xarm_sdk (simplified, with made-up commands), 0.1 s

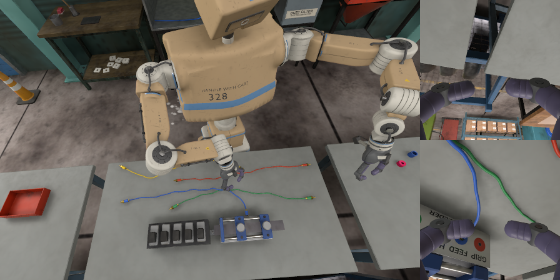R 362 -65 97, 34 19 -92, -44 90 2, 28, tips 0 -23 130, 0 22 131. L 520 382 256, 44 5 -90, -11 99 0, 29, tips 0 23 130, 0 -22 131. Base. Camera 598 -202 963, -50 9 -86, 27 96 -6
right.set_servo_cartesian([362.0, -65.5, 97.0, 178.9, 22.7, -154.0])
right.set_gripper_position(189)
right.move_thumb(0.0, -22.9, 129.6)
right.move_index(0.0, 21.7, 130.7)
left.set_servo_cartesian([519.8, 382.4, 256.1, 179.9, 26.1, -173.6])
left.set_gripper_position(194)
left.move_thumb(0.0, 22.9, 130.5)
left.move_index(0.0, -22.5, 130.8)
base.move(0.0, 0.0, 0.0)

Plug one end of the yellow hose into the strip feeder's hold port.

right.set_servo_cartesian([361.7, -64.7, 96.9, 179.0, 22.6, -154.0])
right.move_index(0.0, 21.9, 130.4)
left.set_servo_cartesian([519.5, 383.0, 256.1, 179.9, 26.1, -173.5])
left.set_gripper_position(193)
left.move_thumb(0.0, 23.2, 130.7)
left.move_index(0.0, -22.6, 130.7)
base.move(4.6, 29.1, -6.2)
